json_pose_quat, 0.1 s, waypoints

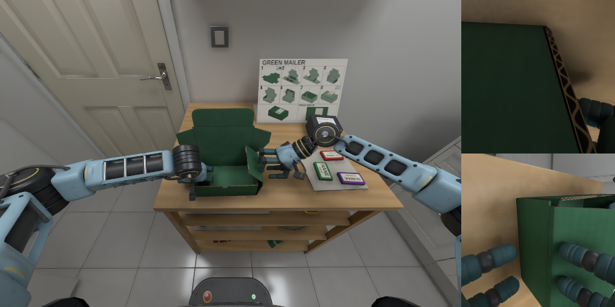R 456 -110 63, -2 70 -71, -2 71 70, 36, tips 19 -26 111, 19 26 111, -19 26 110, -19 -26 111. L 470 128 5, 40 10 -91, -9 99 7, 4, tips 19 9 108, 19 -12 106, -19 -12 108, -19 8 107. Base. Head 0 47. Camera 131 -1 502, 68 0 -73, 0 -100 0
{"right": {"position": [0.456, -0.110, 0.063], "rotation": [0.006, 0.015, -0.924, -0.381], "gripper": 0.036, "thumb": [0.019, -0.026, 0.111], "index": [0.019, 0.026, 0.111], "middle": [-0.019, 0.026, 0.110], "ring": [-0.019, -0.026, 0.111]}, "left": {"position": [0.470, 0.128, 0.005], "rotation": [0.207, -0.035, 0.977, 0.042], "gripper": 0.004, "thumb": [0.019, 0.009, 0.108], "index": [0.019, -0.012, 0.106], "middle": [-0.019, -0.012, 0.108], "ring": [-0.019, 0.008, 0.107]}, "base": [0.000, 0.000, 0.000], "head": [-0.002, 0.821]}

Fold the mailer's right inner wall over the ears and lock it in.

{"right": {"position": [0.456, -0.083, 0.067], "rotation": [0.005, 0.016, -0.924, -0.382], "index": [0.019, 0.026, 0.110]}, "left": {"position": [0.471, 0.128, 0.001], "rotation": [0.215, -0.037, 0.975, 0.044], "gripper": 0.000, "thumb": [0.019, 0.003, 0.104], "index": [0.019, -0.008, 0.104], "middle": [-0.019, -0.004, 0.102], "ring": [-0.019, -0.001, 0.100]}, "head": [0.001, 0.820]}
